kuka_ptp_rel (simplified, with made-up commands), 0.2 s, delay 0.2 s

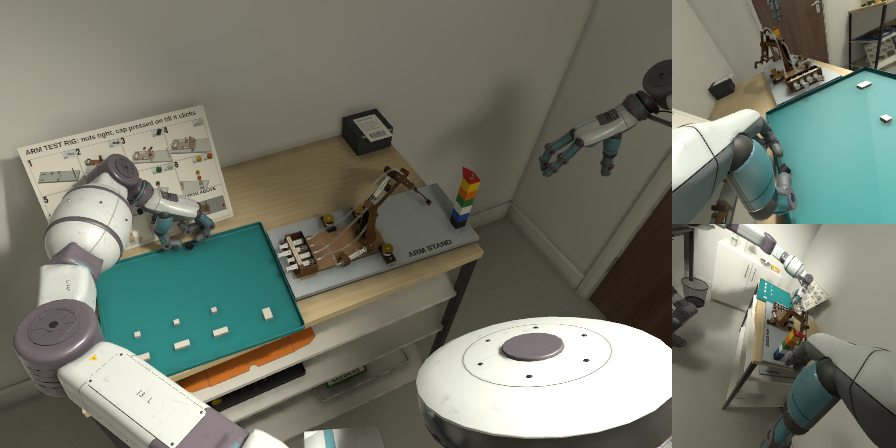R joints -22 127 52 65 149 -82 -83, 805 -449 222, 0 1 -100, 9 100 1, 119, tips 21 -14 152, 30 130 154, 6 130 155. L joints 124 58 -96 60 131 -80 -72, 803 493 21, -16 -5 -99, -32 95 0, 16, tips 24 -33 133, 25 -84 135, 9 -55 93. Torso joints 291. Base. Camera -36 240 1015, 66 -9 -75, -10 -99 4

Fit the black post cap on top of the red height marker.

R: PTP_REL {A1 0.06, A2 -0.02, A3 -0.01, A4 0.09, A5 -0.03, A6 0.03, A7 0.06}
L: PTP_REL {A1 -0.57, A2 -0.04, A3 0.17, A4 -0.02, A5 -0.03, A6 0.35, A7 -0.25}
L: GRIP(16.4)
